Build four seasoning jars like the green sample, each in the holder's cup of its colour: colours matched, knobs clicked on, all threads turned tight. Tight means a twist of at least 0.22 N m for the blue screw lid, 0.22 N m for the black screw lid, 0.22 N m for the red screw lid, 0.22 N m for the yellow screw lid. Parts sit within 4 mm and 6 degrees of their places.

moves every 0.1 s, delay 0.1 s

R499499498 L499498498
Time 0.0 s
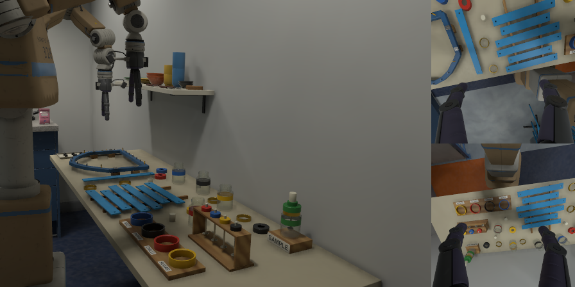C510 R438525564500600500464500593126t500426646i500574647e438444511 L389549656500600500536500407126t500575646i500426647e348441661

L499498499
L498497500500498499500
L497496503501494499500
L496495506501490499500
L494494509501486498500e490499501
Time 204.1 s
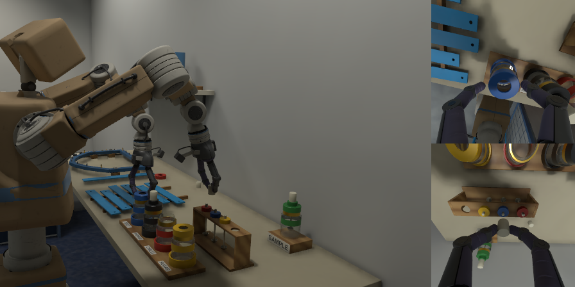C510 R501584533526596515450500587014t500484644i500516645e471502471 L443602569500600500582500443064t500540646i500460646e404511602

L499499500500444500500e503507501
L499499500500443500500e501501498
L498499500500443500500
L498499500500443500500e501502499
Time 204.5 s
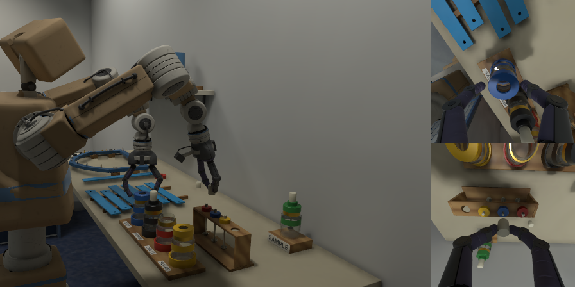C510 R501584533526596515450500587014t500484644i500516645e471502471 L443602569500600500597500523064t500540646i500460646e404514603

L498499500500447500500e501500498
L498499500500466500500
L498499500500488500500
L499499501500498500500
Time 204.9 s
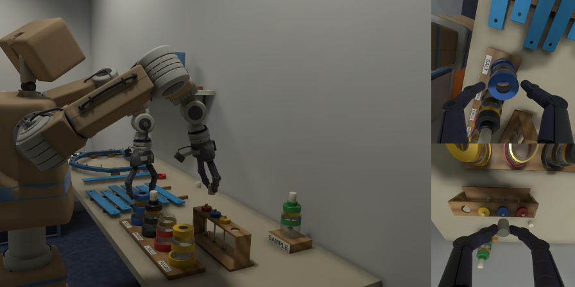C510 R501584533526596515450500587014t500484644i500516645e471502471 L443602569500600500560500580064t500540646i500460646e405514603

hold
Lt500494500i500506500
L499498500t500496500
L500498499t500480496i500529494
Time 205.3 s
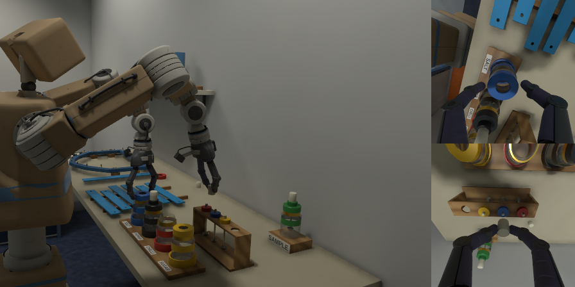C510 R501584533526596515450500587014t500484644i500516645e471502471 L443602569500600500558500581062t500539646i500461646e405515603

Lt500495500i500505500
Lt500493499i500510499
Lt500475492i500536487
L499500501500502500500t500459481i500556468
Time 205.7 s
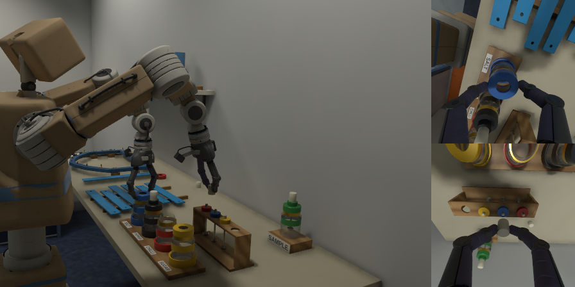C510 R501584533526596515450500587014t500484644i500516645e471502471 L444602569500600500558500581051t500534646i500466646e405514603

L499501501500511500500t500455477i500560460
L498503500500522500500t500454477i500561459
L498505500500536500500t500455477
L498507500500548500500t500456478e499494494
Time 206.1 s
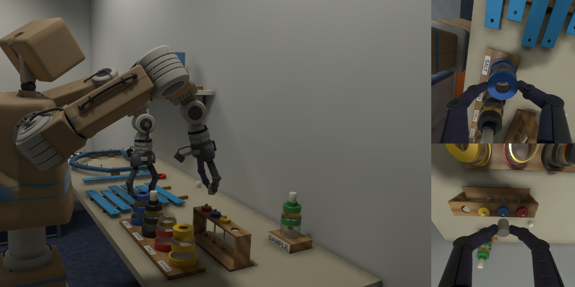C510 R501584533526596515450500587014t500484644i500516645e471502471 L444603569500600500570500571047t500531645i500468646e405514602

L498507499500552500500i500561460e499493493
L498508500500554500500e499494493
L498509500500553500500
L498509500500554500500
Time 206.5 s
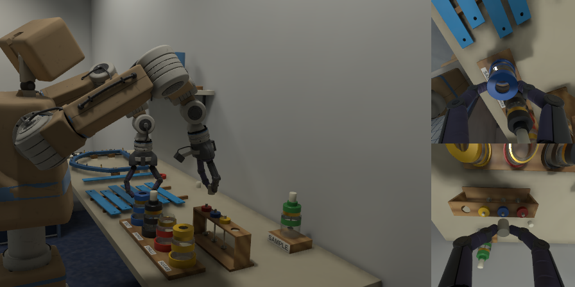C510 R501584533526596515450500587014t500484644i500516645e471502472 L444603569500600500600500508047t500531644i500467645e404510600

L498510500500554500500
L497510500500553500500
L497510500500553500500
L497510501500553501500
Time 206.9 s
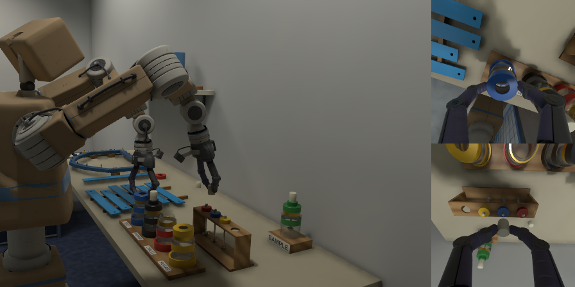C510 R501584532526596515450500587014t500484644i500516645e471502472 L444603569501600500577500436047t500531644i500467645e402506597

L497509501500553501500e503504497
L497509501500553500500e504507501
L498509501500553500500e504509503
L498509502500551500500e504507500
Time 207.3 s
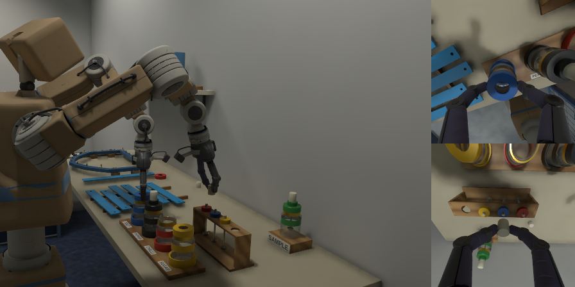C510 R501584532526596515450500587014t500484644i500516645e471502472 L444603569500600500511500401047t500531644i500467645e402504595

L498509502500539500500e504507501
L498509502500524500500e505508502
L498509502500514500500e505509502
L498509502500508500500
